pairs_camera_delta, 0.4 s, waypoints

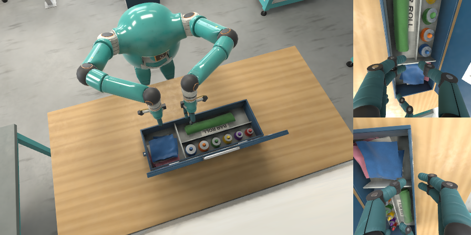R -86 8 1114, 6 40 91, -29 -87 40, 24, tips 0 -21 145, 12 20 146, -12 20 146. L 65 6 1083, 5 61 79, 27 75 -60, 25, tips 0 21 145, 12 -20 147, -12 -20 147. Base. Camera 1180, -2 -39 -92

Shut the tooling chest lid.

R: position x=-114 y=-54 z=+19 rotation rx=+1.0 ry=-2.5 rz=+1.2 grip=+1 thumb thumb_x=+0 thumb_y=-1 thumb_z=+0 index index_x=+0 index_y=+0 index_z=+0 middle middle_x=+0 middle_y=+1 middle_z=+0 | L: position x=+33 y=+13 z=-80 rotation rx=-25.5 ry=+8.7 rz=-4.2 grip=-1 thumb thumb_x=+0 thumb_y=+1 thumb_z=+0 index index_x=+0 index_y=+0 index_z=+0 middle middle_x=+0 middle_y=+0 middle_z=+0 | base forward=+0 left=+0 turn_left=+0.0
